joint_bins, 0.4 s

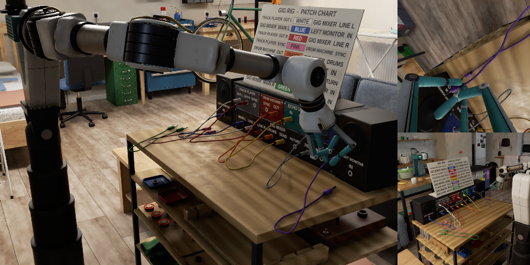R joints 99 77 -113 86 93 -51 -113, 615 -603 98, 40 7 -91, -49 86 -15, 28, tips 0 -10 177, -38 -22 123, -6 5 173. Torso joints 423. Base. Camera -213 -1421 569, 45 84 -31, 88 -48 -2

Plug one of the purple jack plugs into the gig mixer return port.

143 151 144 184 104 93 173 19 128 128 128 128 128 128 128 128 128 128 128 128 128
